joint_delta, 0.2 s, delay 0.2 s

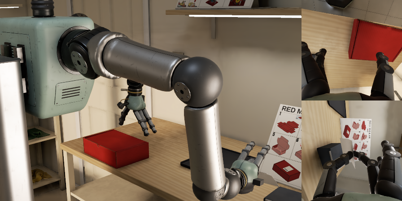R joints 20 90 -93 104 57 8 76, 455 -477 181, 93 27 -24, 24 3 97, 0, tips 0 -4 142, 23 79 145, 0 7 146, -23 78 145. L joints 99 27 -117 101 -72 2 78, 504 166 169, -1 11 -99, -9 99 12, 126, tips 0 75 145, 23 -103 129, 0 -74 147, -23 -102 130. Torso joints 924. Base. Camera -505 -1133 685, 63 74 -24, 75 -66 -3

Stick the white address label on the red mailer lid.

R500498500494502502505500t500514493i500501500m500468479r500500500 L500496501499499501503500t500500500i500500500m500500500r500498498 B496608499
